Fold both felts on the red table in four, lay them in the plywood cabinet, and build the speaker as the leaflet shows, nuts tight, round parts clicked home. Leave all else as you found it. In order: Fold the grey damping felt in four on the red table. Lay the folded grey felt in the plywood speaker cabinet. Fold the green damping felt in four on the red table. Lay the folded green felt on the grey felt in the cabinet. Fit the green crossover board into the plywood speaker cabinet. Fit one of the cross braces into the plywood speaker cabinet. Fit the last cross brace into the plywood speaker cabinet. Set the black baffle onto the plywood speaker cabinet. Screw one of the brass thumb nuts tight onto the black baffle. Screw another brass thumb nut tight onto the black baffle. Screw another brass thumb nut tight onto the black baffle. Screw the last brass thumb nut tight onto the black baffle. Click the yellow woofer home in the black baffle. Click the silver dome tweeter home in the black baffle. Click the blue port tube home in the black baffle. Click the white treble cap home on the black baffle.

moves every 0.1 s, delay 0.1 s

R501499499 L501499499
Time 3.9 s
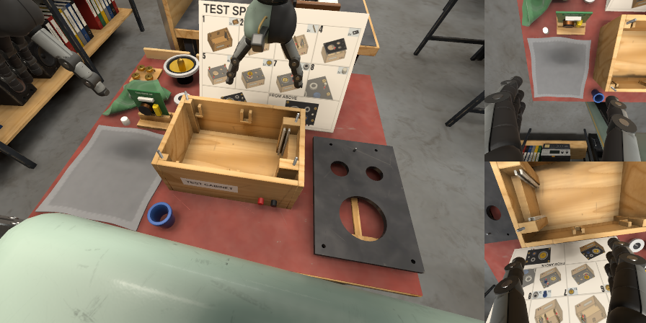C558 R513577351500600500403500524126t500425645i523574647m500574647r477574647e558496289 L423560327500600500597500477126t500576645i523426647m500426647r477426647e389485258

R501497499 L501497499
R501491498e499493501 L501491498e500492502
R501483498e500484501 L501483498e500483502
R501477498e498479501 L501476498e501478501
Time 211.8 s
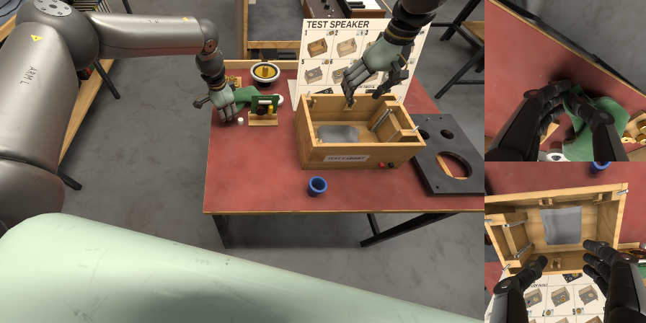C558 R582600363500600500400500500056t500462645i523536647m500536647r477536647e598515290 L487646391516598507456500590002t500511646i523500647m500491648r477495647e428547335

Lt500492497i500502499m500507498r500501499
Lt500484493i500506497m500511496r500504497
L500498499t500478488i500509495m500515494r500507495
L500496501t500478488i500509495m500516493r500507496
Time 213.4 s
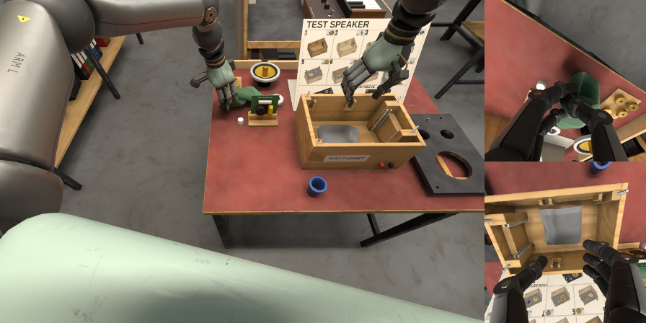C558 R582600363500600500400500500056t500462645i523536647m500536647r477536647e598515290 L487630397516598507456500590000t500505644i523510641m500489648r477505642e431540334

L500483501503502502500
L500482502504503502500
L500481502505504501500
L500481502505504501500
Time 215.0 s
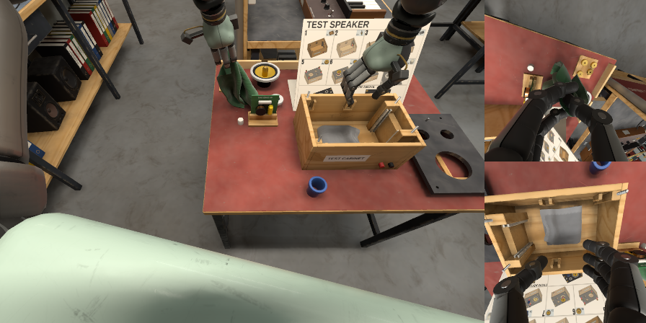C558 R582600363500600500400500500056t500462645i523536647m500536647r477536647e598515290 L488596402511595531476472593000t500504644i523510641m500489648r477505642e427520329

L500489499503502501500
L500494499
hold
hold
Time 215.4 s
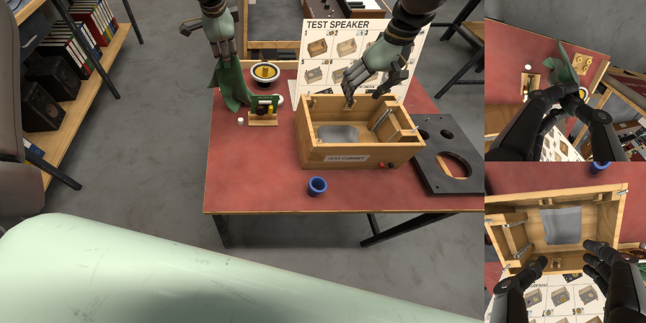C558 R582600363500600500400500500056t500462645i523536647m500536647r477536647e598515290 L488593402511594534479469593000t500504644i523510641m500489648r477505642e427518328

hold
hold
hold
hold
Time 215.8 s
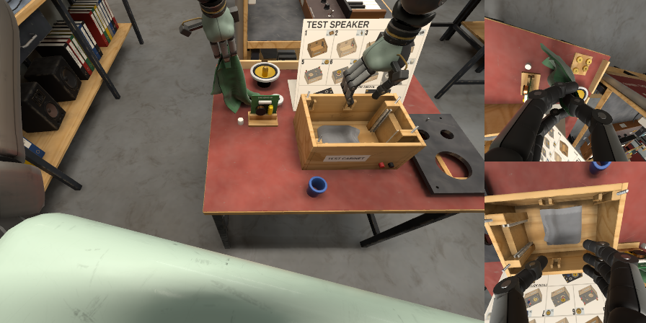C558 R582600363500600500400500500056t500462645i523536647m500536647r477536647e598515290 L488593402511594533479469593000t500504644i523510641m500489648r477505642e427518328

R500498498t500503500i500497500m500497500r500497500e496497501 L500494499501500500500
R499496497500499500500t500505500i500495500m500495500r500495500e495495500 L500487499502501500500
R498494496i500495500m500495500r500495500e495494499 L499480499503502500500
R497493495500498500500t500505500i500495500m500495500r500495500e495494499 L499477500504502501500
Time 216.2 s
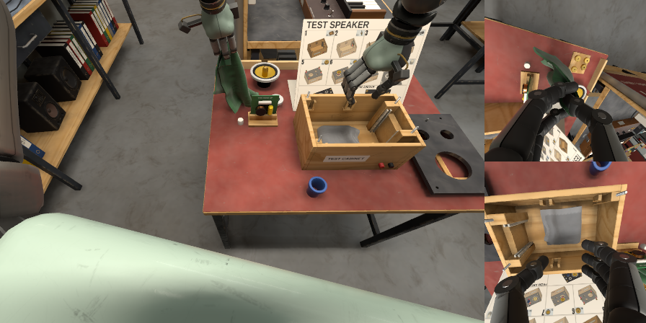C558 R582599362500600500400500499050t500465645i523533647m500533647r477533647e597514289 L488590402511593535480468592000t500504644i523510641m500489649r477505642e426517327

R497492495t500505500i500495500m500495500r500496500e495494499 L500475500504502501500
R496493495500498500500t500503500i500498500m500499500 L501475500504503500500
R496493495501498500500t500508498i500496499m500496499r500495499 L500475500504503500500
R496493495500498500500t500501500i500499500m500499500r500499500 L499477499504503501500
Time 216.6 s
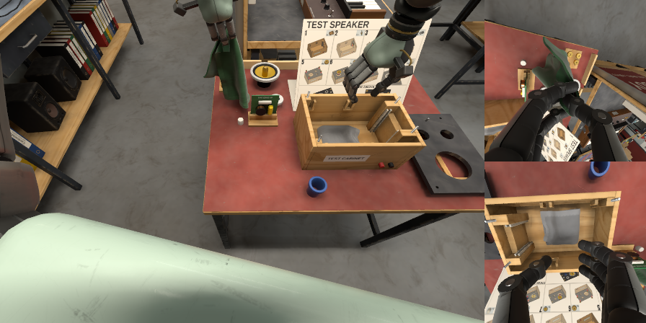C558 R581596361500600500400500497042t500469645i523529647m500529647r477529647e596510288 L488579403512591540483462591000t500504644i523510641m500489649r477505642e425512325

R496493494500498500500t500506499i500496499m500496499r500496499 L499478499504503501500
R495493495500498500500t500498501i500500501m500500501r500501500 L499479499504502500500e500490494
R495493494500498500500i500501500 L499480499504502500500
R494494493500498500500 L499480499504503500500
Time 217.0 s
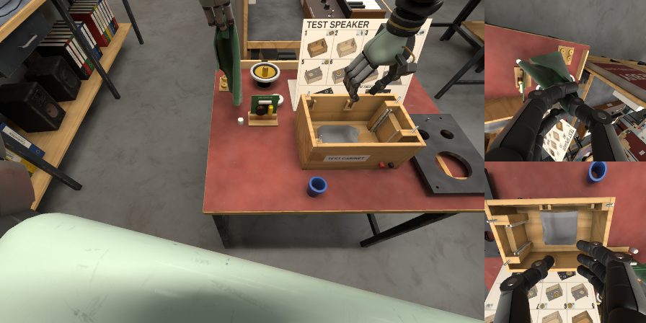C558 R579593359500600500400500494037t500473644i523527647m500527647r477526646e597509286 L488570403513588545487456589000t500504644i523510641m500489649r477505642e424508322

R495494493500498500500i500501500 L499481499504503500500
R495495494500498500500 L499482498505502501500
R494495494500498500500 L499484498504502501500
R494495493500498500500 L499484499504503500500
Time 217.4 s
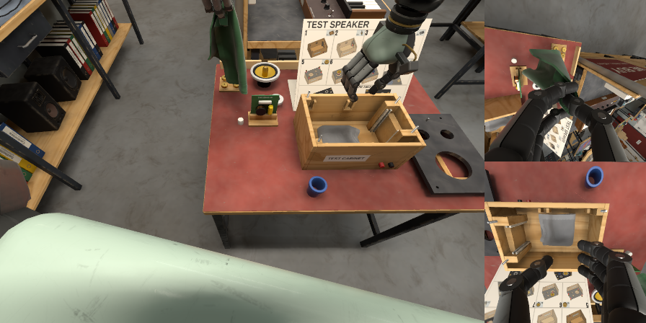C558 R576591357500600500400500491039t500471645i523528646m500528647r477527646e597507285 L487562403514585550491451587000t500504644i523510641m500489649r477505642e422505319

R493494493502497502500 L498484498
R493495493503496504500 L497486497501502500500
R494495491504495505500 L496486495499502500500
R493495491505494506500 L493485493498502500500
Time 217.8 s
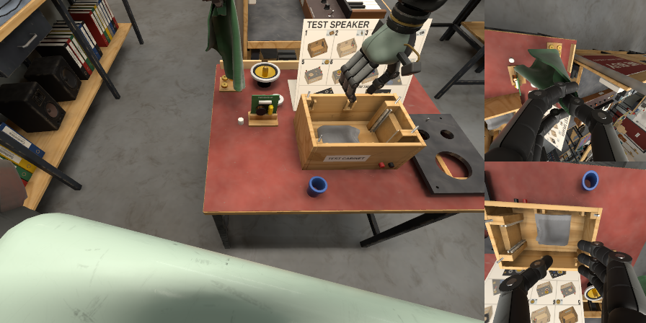C558 R573589354497600503401497485039t500471645i523528647m500528647r477527646e601506282 L486556403516584552494448585000t500504643i523510641m500489649r477505642e420503317

R492495491506494506500 L491485491498502499500
R490495490506493506500 L489486489498502499500
R490495490506493506500 L488487487498502500500e493491490
R490495490505494506500 L487487485498502500500e493487487
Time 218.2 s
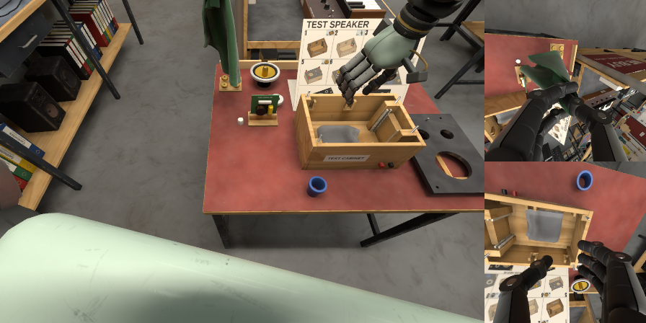C558 R569587351487599511404490475039t500471645i523528647m500528647r477528646e609507276 L482550399518586549496451587000t500504643i523510641m500489649r477505642e417501315

R490495490505494506500 L487487484497502499500e491491488
R489496490506494506500 L488489483497502499500e491495491
R489497490506493506500 L488491483498502500500e491494490
R489497491506493506500e516513490 L489492483498502500500e492492488
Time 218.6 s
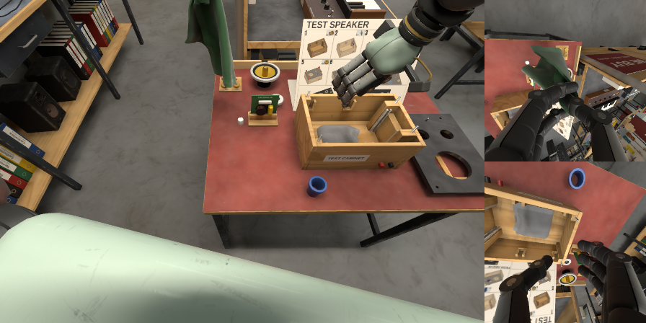C558 R564586348477596518408485465039t500471645i523528647m500528647r477528646e617509270 L477545393520587545498455589000t500504643i523510641m500489649r477505642e412497309

R490498491505494506500e515514491 L492493482497502499500e493494490
R491498491505494506500e514512490 L493495483497502499500
R491499492506494506500e514510489 L495497484497501500500
R490500492508494506500 L497498484496501500500
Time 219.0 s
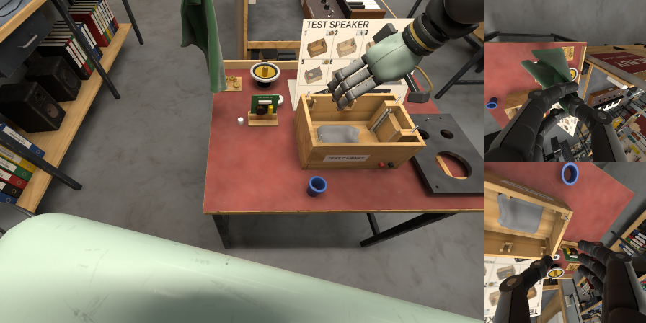C558 R560585344467592523413480455039t500471645i523528647m500528647r477528646e624514265 L473543386522588541501458591000t500504643i523510641m500489649r477505642e407495304

R491499493509494505500 L499498485496501500500
R491499493509494505500 L500499485495501500500e501497496
R491500493509494505500 L500499484495501499500e502493493
R492500493509494504500 L500499484495501499500e502494494
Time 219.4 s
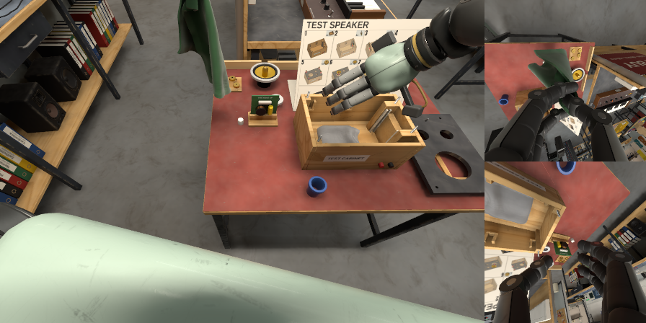C558 R555585342458585531419480445039t500471645i523528647m500528647r477528646e630519259 L473543379523591535502464593000t500504643i523510641m500489649r477505642e406494302

R491500493509494504500 L500499484495500500500
R491500493509494505500 L500500484495500500500
R492501494509494505500 L500501484495501500500
R492501494509495504500 L501501483495501499500
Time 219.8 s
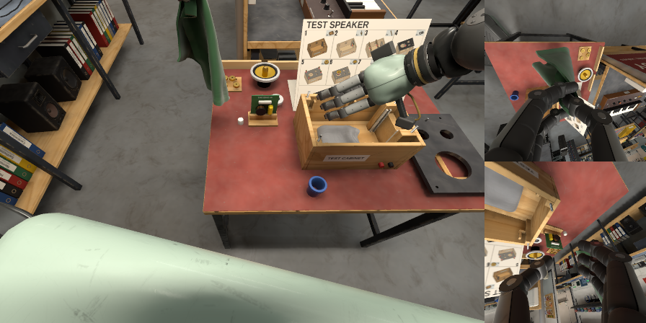C558 R552585340449577538426483435039t500471645i523528647m500528647r477528646e635524253 L473543373524593528502471596000t500504643i523510641m500488649r477505642e405492300

R491500494509495504500 L502501483495501499500
R491501493509494505500 L501501483495501500500e502496497
R492502494509494505500 L502502483494501500500e503493494
R492502495509494504500 L504502482494500499500e502495495
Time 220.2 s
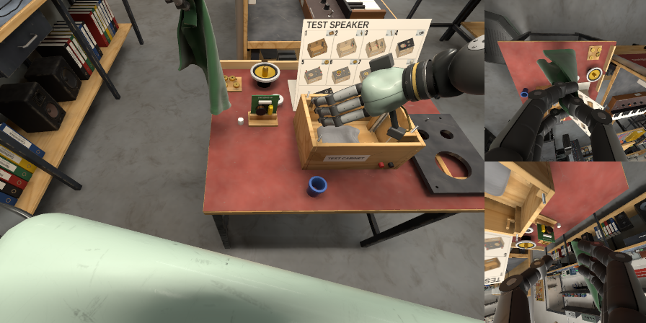C558 R548586337441568543432488427039t500471645i523528647m500528647r477528646e638530248 L474544365525595520504478598000t500503643i523510641m500488649r477505642e405491299

R491502495509494504500 L505503482495500499500
R492502495509495505500 L505504482495501500500
R491502495509495505500 L505505481495501500500
R492503496509494504500 L506505481495501499500
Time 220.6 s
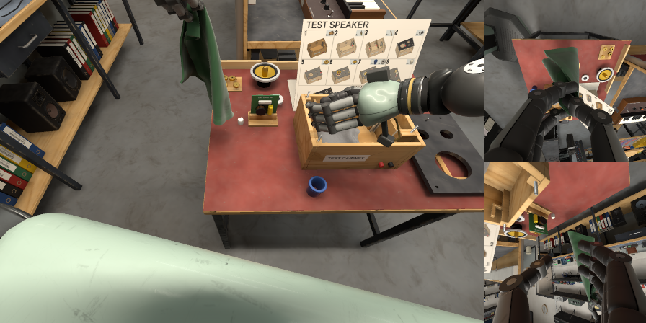C558 R544587336433558547439494421039t500471645i523528647m500528647r477528646e641536244 L476546358525596512504486599000t500503643i523510641m500488649r477505642e404490297

R494503496508495503500 L505504485496501499500
R495502497506497503500 L504503489497500500500
hold
L501500497
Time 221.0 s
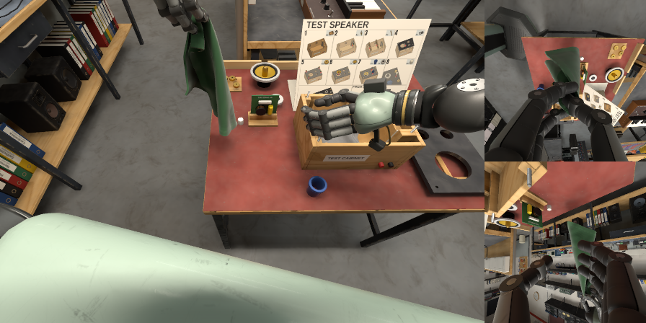C558 R541588335428550548444500417039t500471645i523528647m500528647r477528646e642540242 L478548352526596507505491600000t500503643i523510641m500488649r477505642e404491298

hold
hold
L499499499
hold
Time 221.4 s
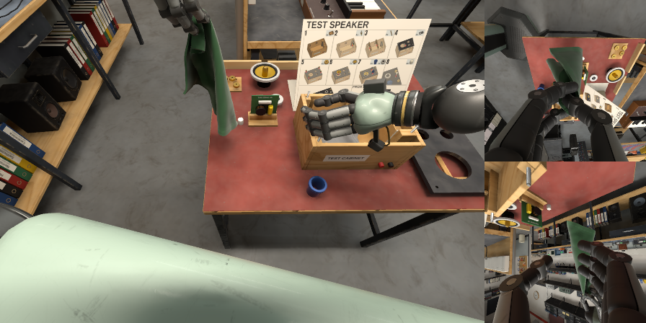C558 R541588335428550548444500417039t500471645i523528647m500528647r477528646e642541242 L479548352526596507505492600000t500503643i523510641m500488649r477505642e404491298

R499499499
R498500499
hold
hold
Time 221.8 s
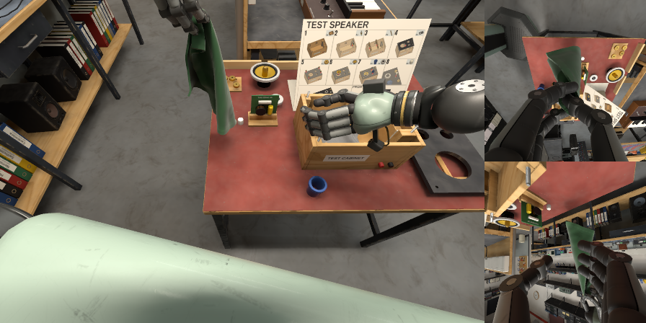C558 R541588335428550548444500417039t500471645i523528647m500528647r477528646e642541242 L479548352526596507505492600000t500503643i523510641m500488649r477505642e404491298

hold
hold
hold
hold
